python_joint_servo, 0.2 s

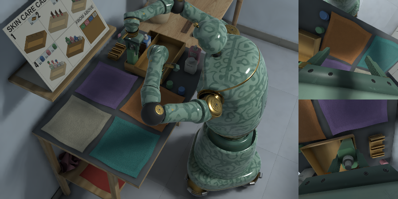R joints 126 18 -92 76 -116 118 -60, 613 -76 128, 0 1 -100, 98 -18 0, 43. L joints 148 45 -93 126 163 -114 119, 406 162 187, 0 0 -100, 0 100 0, 110. Torso joints 123. Base. Camera 120 1198 1481, 18 -58 -79, -95 -31 1
right.servo_j([2.205, 0.308, -1.606, 1.334, -2.023, 2.057, -1.049])
right.gripper.move(0.043)
left.servo_j([2.578, 0.786, -1.621, 2.201, 2.841, -1.998, 2.084])
left.gripper.move(0.110)
torso.move(0.123)
base.move(0.000, 0.000, 0.000)

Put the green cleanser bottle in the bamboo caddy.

right.servo_j([2.196, 0.309, -1.606, 1.339, -2.026, 2.048, -1.041])
right.gripper.move(0.037)
